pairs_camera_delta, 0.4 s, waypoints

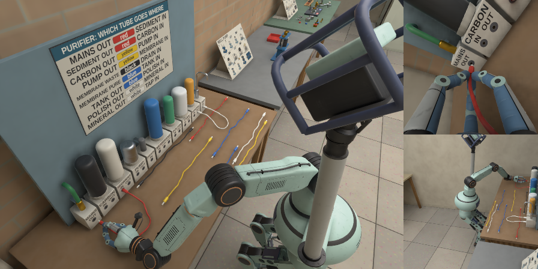R -365 356 956, -85 -22 47, 14 78 61, 2, tips 0 -10 148, 7 6 147, -6 5 145. Base. Camera 1766, 0 -73 -68

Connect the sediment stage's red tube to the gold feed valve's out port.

position x=-8 y=+1 z=+5 rotation rx=+2.1 ry=-2.7 rz=+2.8 grip=-2 thumb thumb_x=+0 thumb_y=+6 thumb_z=-3 index index_x=-4 index_y=-4 index_z=-2 middle middle_x=+2 middle_y=-3 middle_z=-2 | base forward=+0 left=+0 turn_left=+0.0
